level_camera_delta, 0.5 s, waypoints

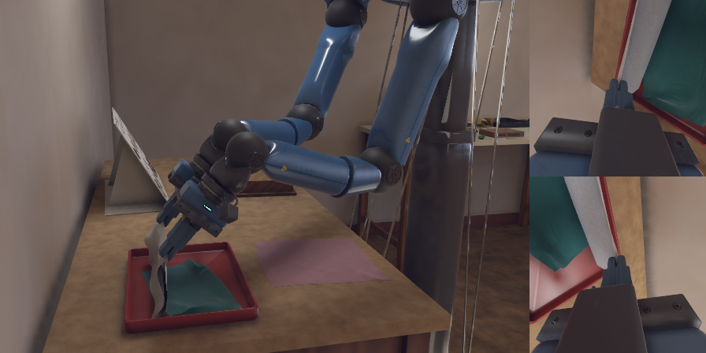R -209 344 1015, -63 76 -15, -75 -64 -17, 2. L -169 344 839, -63 77 -15, 75 64 17, 2. Base. Camera 460, 0 24 97, 100 -1 0

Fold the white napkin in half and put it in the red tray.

R519517505500500500498 L519516504500500500498 B500500500
